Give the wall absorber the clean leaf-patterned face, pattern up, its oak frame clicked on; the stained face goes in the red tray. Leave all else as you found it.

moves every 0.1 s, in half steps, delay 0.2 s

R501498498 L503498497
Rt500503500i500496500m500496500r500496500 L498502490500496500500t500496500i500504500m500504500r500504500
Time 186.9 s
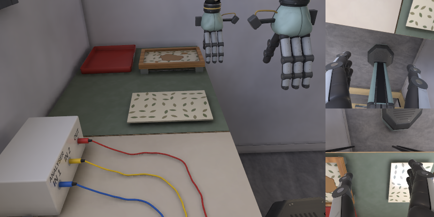C531 R544586492500600501509501400126t500425645i523574647m500574647r477574647e596477532 L571563399499600500491500600126t500576645i523426647m500426647r477426647e592470330

R500498500t500507500i500493500m500493500r500493500 L491508480500492500500t500493500i500507500m500507500r500507500
R496498501t500510500i500491500m500491500r500491500 L478516460500486500500t500490500i500510500m500510500r500510500
R492498502t500510500i500490500m500490500r500490500 L462522441501476498500t500489500i500510500m500510500r500510500
R492498500t500509499i500490499m500490499r500490499 L453528429501470498500t500491500i500510500m500510500r500510500
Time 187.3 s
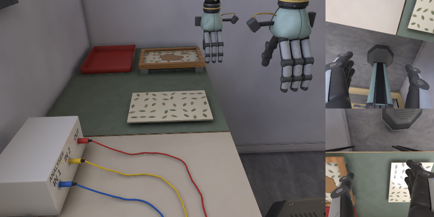C531 R543586493500600500509500400117t500431646i523566647m500566647r477566647e596477532 L568565394500600500485500599117t500569645i523434647m500434647r477434647e592471327

R494498500t500507499i500490499m500490499r500490499 L450532424500470498500t500493500i500510500m500510500r500510500
R496498501t500506500i500497500m500497500r500497500 L445532423500468498500t500494500i500504500m500504500r500504500
R499498502t500506500i500497500m500497500r500497500 L444530427500468500500t500494500i500504500m500504500r500504500
R500498502t500506502i500493501m500493501r500493501 L442530428500468500500t500499500
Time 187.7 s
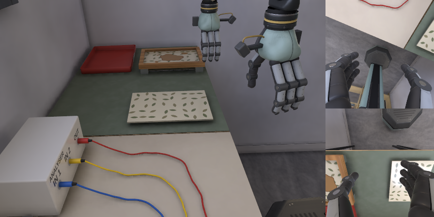C531 R541586493501600500509500400097t500441645i523555646m500555646r477555646e595477531 L556572378502600501462500593097t500559646i523445647m500445647r477445647e593478318

Rt500497500i500498500m500498500r500498500 L440530427500468498500t500486501i500510500m500510500r500510500e495522489
Rt500499499 L439530429500468498500t500501499i500501500m500501500r500501500
R504498499t500501499i500500499m500500499r500500499 L437530431498470500500t500499499
R508498498t500516500i500493500m500493500r500493500 L435530432498470500500
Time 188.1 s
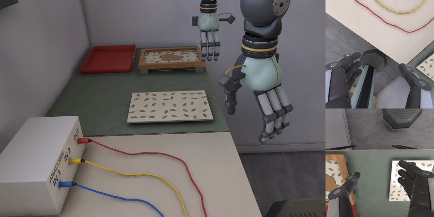C531 R541586493500600500509500400093t500442646i523552647m500552647r477552647e595477531 L542579363504600502441501581083t500552646i523451647m500451647r477451647e592484314

R512498497t500502500i500501500m500501500r500501500 L434528434500470500500
R511498495t500500499 L435528438500470500500
R511498495i500504500m500504500r500504500 L438526443500472500500
R511498495 L449522453498478500500
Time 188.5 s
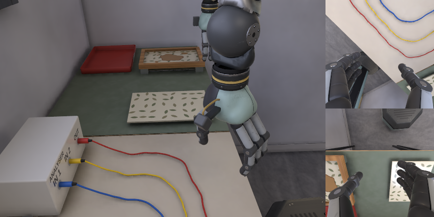C531 R543586493500600501509501400086t500448645i523551647m500551647r477551647e596477532 L527586348504600503424501565089t500554645i523447647m500447647r477447647e588490316

R510498498t500499500 L465514470498484500500
L483506484
L496500493
hold
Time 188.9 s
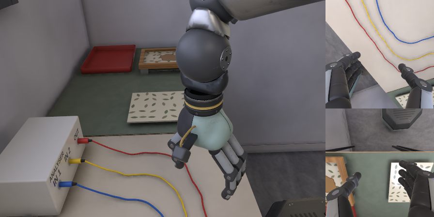C531 R544586492500600501509501400089t500446645i523553647m500553647r477553647e596477532 L518590341505600503416502555089t500554645i523447647m500447647r477447647e584495320

R503498497
L502498501500498500500
hold
hold
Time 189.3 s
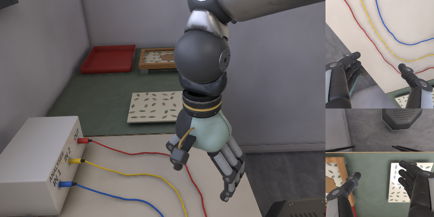C531 R544586492500600501509501400090t500445645i523553647m500553647r477553647e596477532 L518589341504600503416502554089t500554645i523447647m500447647r477447647e584495320

R504496499
hold
hold
Li500502500r500502500
Li500521500r500521500
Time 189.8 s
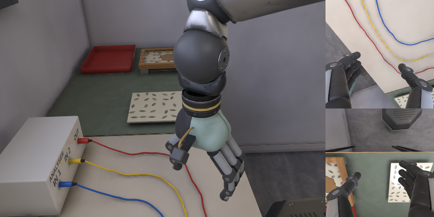C531 R544585492500600501509500400090t500445645i523553647m500553647r477553647e596477532 L518589341505600503416502554089t500554645i523447647m500447647r477447647e584495320

Li500517502r500517502
Li500521499r500521499
Li500520497r500520497
Li500520496r500520496
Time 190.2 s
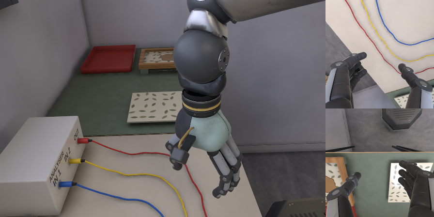C531 R544585492500600501509500400090t500445645i523553647m500553647r477553647e596477532 L518589341505600503416502554089t500554645i523465648m500447647r477465648e584495320

Li500520494r500520494
Li500519493r500519493
Li500518492r500518492
Li500517490r500517490
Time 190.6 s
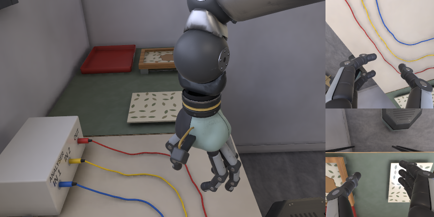C531 R544585492500600501509500400090t500445645i523553647m500553647r477553647e596477532 L518589341505600503416502554089t500555645i523490641m500447647r477490641e584495320

Li500516489r500516489
Li500515488r500515488
Li500514487r500514487
Li500512488r500512488
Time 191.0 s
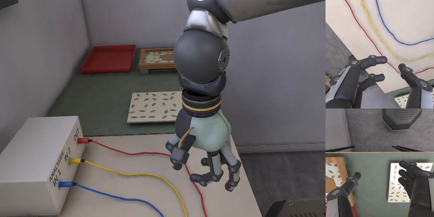C531 R544585492500600501509500400090t500445645i523553647m500553647r477553647e596477532 L518589341505600503416502554089t500555645i523510629m500447647r477510629e584495320

Li500508489r500508489
L504498499i500504491r500504491
L506498499i500502493r500502493
Li500501493r500501493
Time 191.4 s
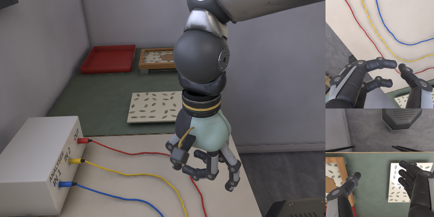C531 R544585492500600501509500400090t500445645i523553647m500553647r477553647e596477532 L518589341505600503416502554089t500555645i523522615m500447647r477522615e584495320

Li500500493r500500493
Li500500494r500500494
Li500500494r500500494
Ri500482500r500482500 Li500499494r500499494
